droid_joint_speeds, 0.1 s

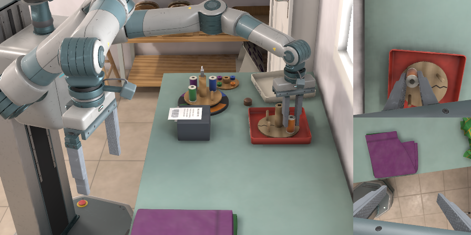R joints 131 -11 99 89 50 91 105, 515 -507 365, 0 0 -100, 0 -100 0, 128. L joints 96 25 -107 54 -77 82 -32, 787 267 51, 0 0 -100, -86 -51 0, 27. Torso joints 568. Base. Camera 1014 -1248 1031, -33 78 -53, 93 36 -5

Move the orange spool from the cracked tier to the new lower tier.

[0.00, 0.00, 0.00, 0.00, 0.00, 0.00, 0.00, 0.00, 0.13, 0.01, 0.03, 0.00, 0.04, 0.13, -0.01, 0.86, 0.001, 0.000, 0.000, 0.00]
